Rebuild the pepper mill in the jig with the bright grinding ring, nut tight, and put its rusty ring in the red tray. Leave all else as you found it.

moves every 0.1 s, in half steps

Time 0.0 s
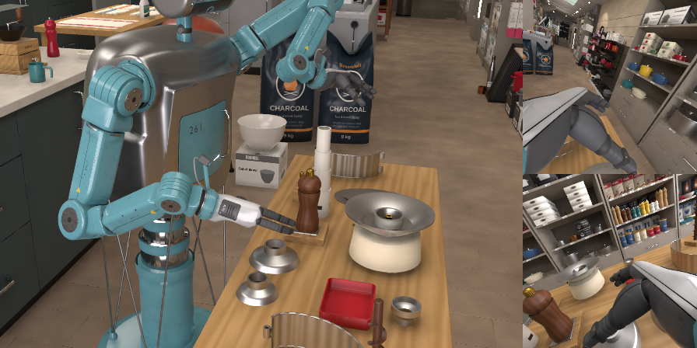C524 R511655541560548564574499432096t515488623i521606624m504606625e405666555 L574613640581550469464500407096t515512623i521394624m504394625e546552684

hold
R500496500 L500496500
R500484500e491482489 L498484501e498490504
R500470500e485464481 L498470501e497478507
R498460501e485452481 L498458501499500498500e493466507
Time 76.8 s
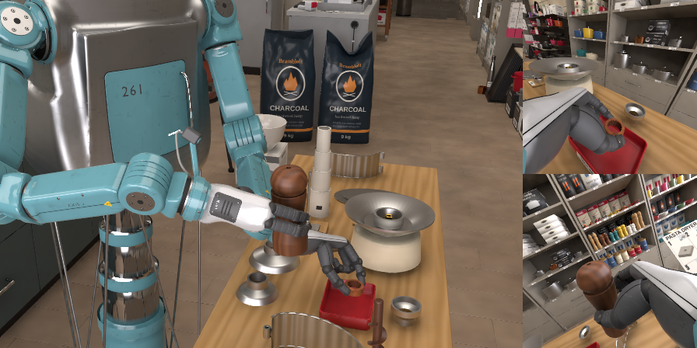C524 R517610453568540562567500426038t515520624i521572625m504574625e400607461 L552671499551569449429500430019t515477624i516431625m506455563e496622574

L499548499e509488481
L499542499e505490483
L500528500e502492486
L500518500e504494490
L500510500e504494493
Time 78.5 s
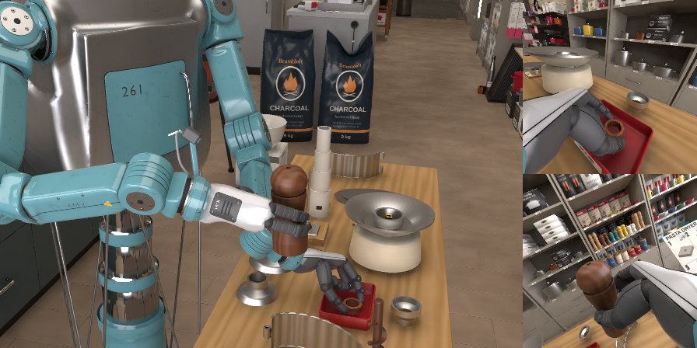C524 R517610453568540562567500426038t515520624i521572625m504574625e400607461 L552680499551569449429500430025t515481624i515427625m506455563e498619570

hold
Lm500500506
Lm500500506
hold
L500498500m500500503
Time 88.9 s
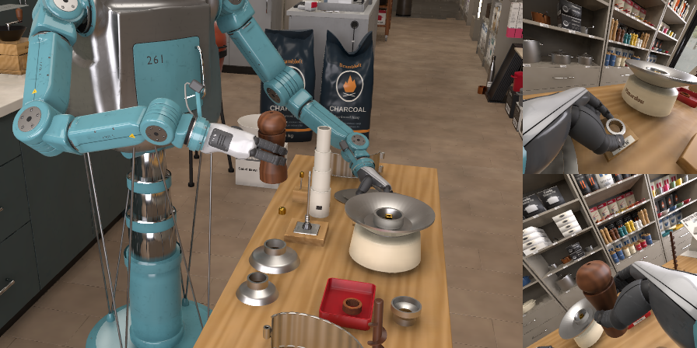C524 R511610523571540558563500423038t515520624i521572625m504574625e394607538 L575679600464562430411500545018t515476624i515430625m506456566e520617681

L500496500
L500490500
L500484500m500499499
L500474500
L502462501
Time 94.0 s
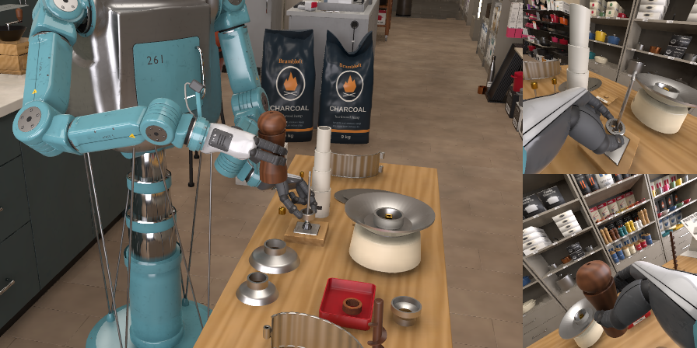C524 R511610523571540558563500423038t515520624i521572625m504574625e394607538 L533671579552561440424500435018t514476624i515430625m506455563e496627661

L500530500
L499522502
L499520502
L500516500
L500510500
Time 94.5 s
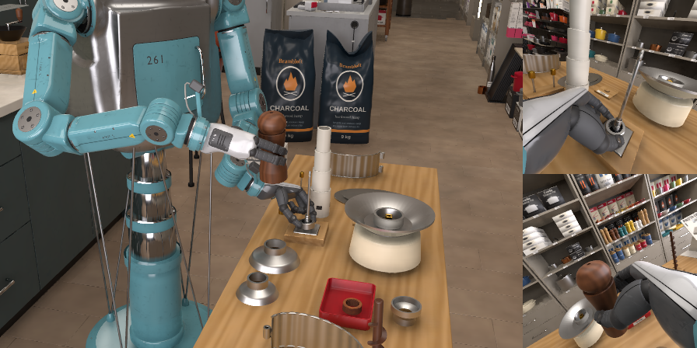C524 R511610523571540558563500423038t515520624i521572625m504574625e394607538 L533676579551561440424500435018t515476624i515430625m506455563e495627659

hold
hold
R507502514 Lt501488498i501511498
R514506530 Lt500496499i500504499
R524512555500498500500 Lt500501500i500499500
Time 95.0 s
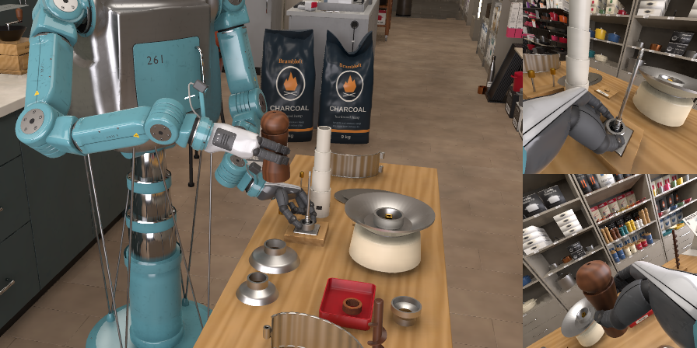C524 R513611528571540558563500423038t515520624i521572625m504574625e395608539 L533676579551561440424500435020t515477624i515430625m506455563e495627659

R533516575 Lt500501500i500499500
R538516588500498500500 L496496505t499502500i500498500
R540516589500496500500 L491488511i500498500
R538518588 L486478517t500506500i500494500m500500502
R538516588500498500500 L482472521503500500500t500508500i500493500m500501506
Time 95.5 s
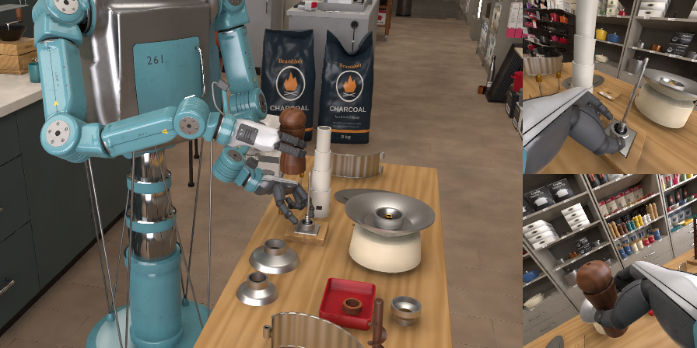C524 R523616551569540560565500424038t515520624i521572625m504574625e403616550 L531673582551562440424500435026t514481624i515425625m506456564e494628662

R540518589500498500500 L480478520508510499500t501507500i500494500m500502507
R540520589498496499500 L477488517516520500500m500501507
R538524585 L479494516521526500500m500500505e524498531
R535524580499498502500 L480496514523530498500i500499500m500499504
R526522559 L483496517523530498500
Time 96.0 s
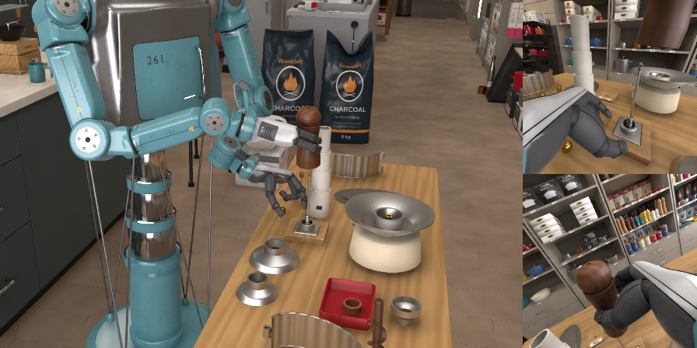C524 R533622574568541561567499426038t515520624i521572625m504574625e412622565 L525671586539572442412510453033t515487624i515420625m506457573e499628670

R514522536500498500500 L484496518524530500500
R505514515 L484494518523532501500
L487494518523532501500
L489496519523532501500e536484528
L489496519521532500500e539482525
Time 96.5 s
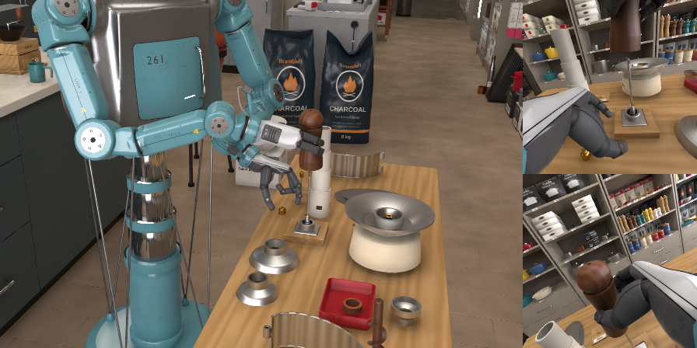C524 R534624577567541562568499427038t515520624i521572625m504574625e414623569 L520670592522584450403516483034t515487624i515420625m506456574e507625679

L490494521521532500500
L490494521521532500500
L492494519521532500500
L492494519521532500500
L492494519521532500500
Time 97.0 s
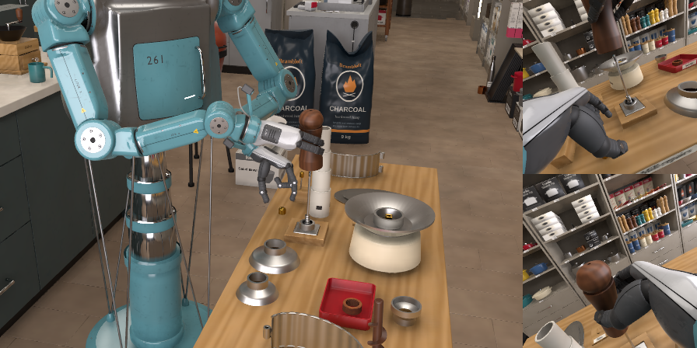C524 R534624577567541562568499426038t515520624i521572625m504574625e414623569 L517669598509592463403516517034t515487624i515420625m506456574e516620686

L494496519521532500500
L496496520520534498500e538470514
L499496520520534498500
L499498520520532498500
L500498518520532498500
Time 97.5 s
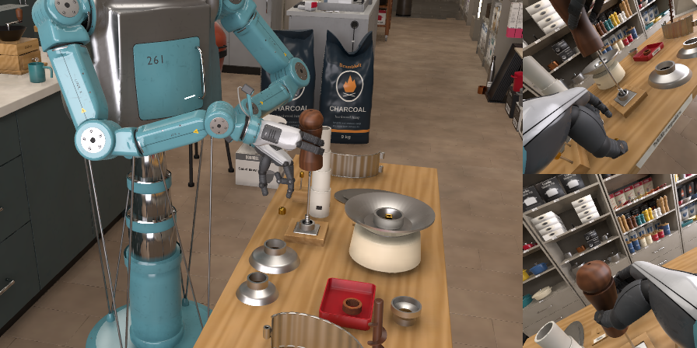C524 R534624577567541562568499426038t515520624i521572625m504574625e414623569 L516668604502598480413512548034t515487624i515420625m506456574e524612691

L504498517520534498500
L508500515520534498500
L512502510520532498500
L515502507517530499500
L515502505514524499500
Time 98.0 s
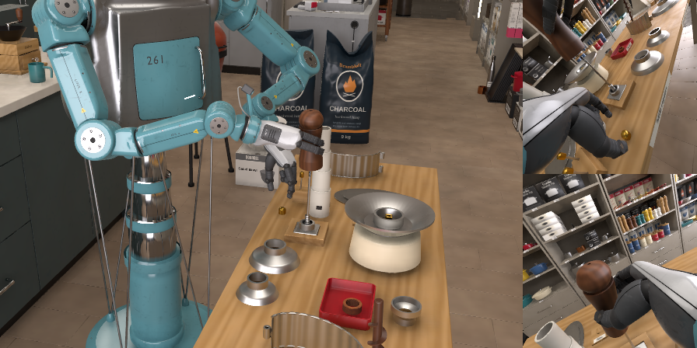C524 R534624577567541562568499426038t515520624i521572625m504574625e414623569 L518668608500600497431502573034t515487624i515420625m506456574e532605692

L510502501510518498500
hold
L502500501502502501500
hold
L500500500
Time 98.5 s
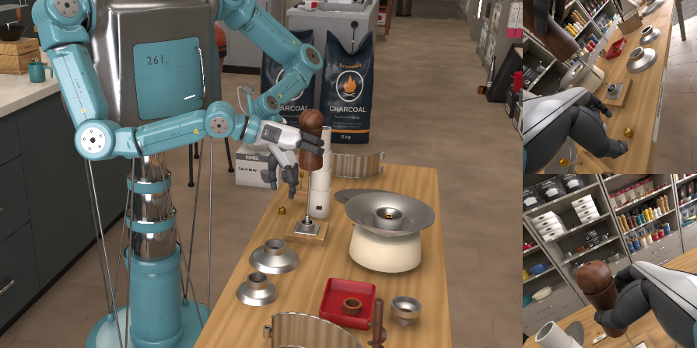C524 R534624577567541562568499426038t515520624i521572625m504574625e414623569 L519669608500600500436500577034t515487624i515420625m506456574e533603692

hold
hold
R498498499
R500498497 L498500499
R500498497
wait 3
Lt500503501i501496501m500500505
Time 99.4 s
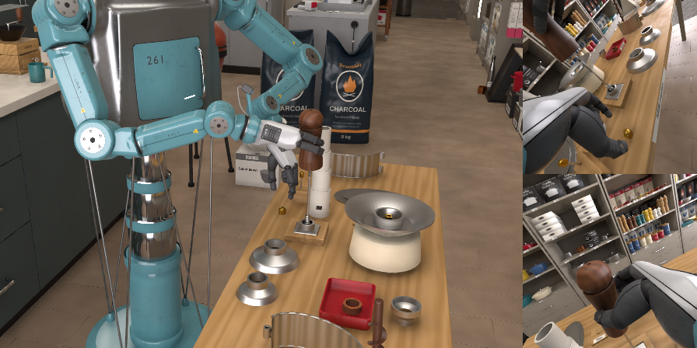C524 R534624577567541562568499426038t515520624i521572625m504574625e414623568 L519669608500600500436500577034t515487624i515420625m506456574e533603692

Lt500510501i503488501m499496522
Lt500519500i505483501m499473543
Lt500521498i506479498m500448545
Lt500516498i506486498m501444529
Li504492498m502463508
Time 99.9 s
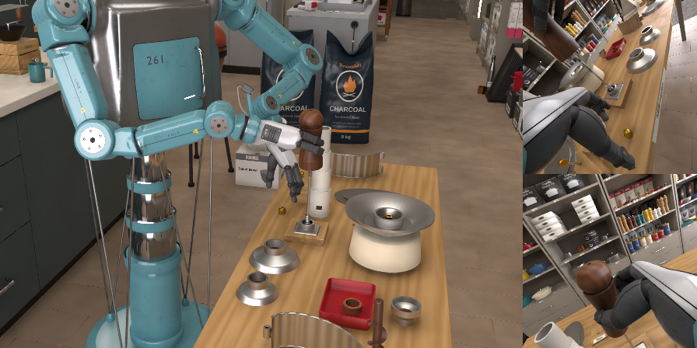C524 R534624577567541562568499426038t515520624i521572625m504574625e414623568 L519669608500600500436500577090t515509624i522397625m505412625e533603692

Lm501481500
hold
Lm500496500
Rt502520496
Le489510507
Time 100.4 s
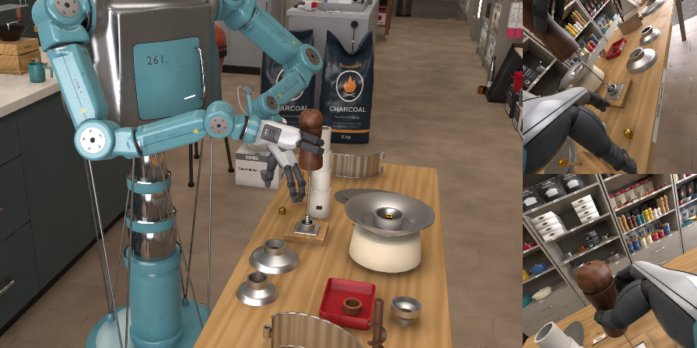C524 R534624577567541562568499426038t515520624i521572625m504574625e414623568 L519669608500600500436500577096t515512623i524394624m507394625e533603692

Le473524516
Le463534521
Le458534522
Le455534519
Le453534518
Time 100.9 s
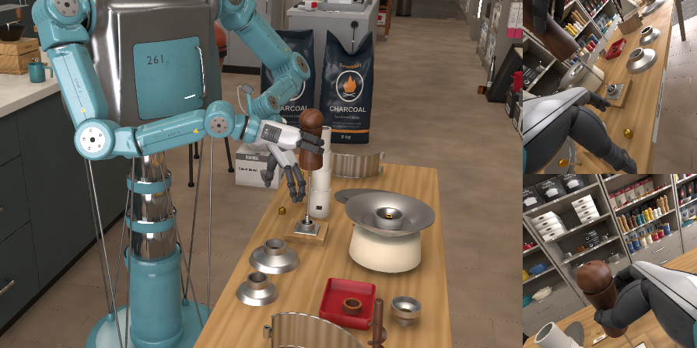C524 R534624577567541562568499427038t515520624i521572625m504574625e414622568 L519668608500600500436500577096t515512623i524394624m507394625e524611697

Le450536515
Le457528511
hold
hold
hold
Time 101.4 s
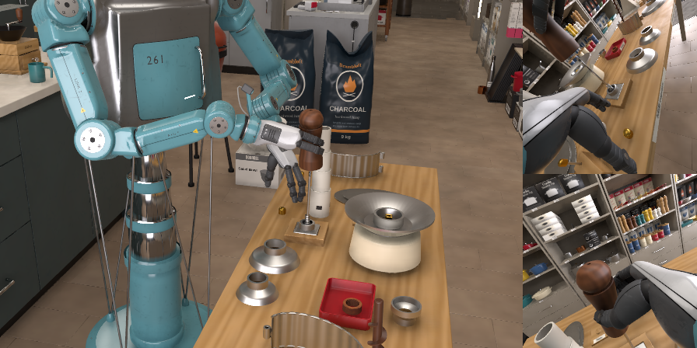C524 R534624577567541562568499426038t515520624i521572625m504574625e414623568 L519669608500600500436500577096t515512623i524394624m507394625e516616699

R500500500499500502500 Lt500498501i500501500m500501500
R502502501496500505500 L500504500t500489501i500506501m500506500
R503506503492500506500 L500506500t500484501i500511501m500512500
R503520503491500508500 L500510500t500488501i500514501m500512500
R503534503491500508500 L500514500t500492500i500512500m500512500
